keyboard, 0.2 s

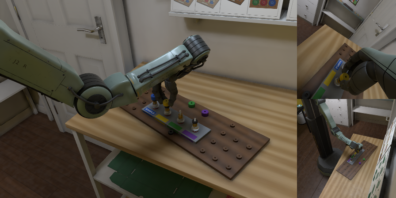R 1 580 817, 0 100 0, -71 0 70, 19, tips 19 38 148, 30 76 149, 8 76 149, -13 51 67. Base. Camera 1473, -7 57 82, 99 12 0

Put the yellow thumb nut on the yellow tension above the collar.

> f1 s1 e19 x15
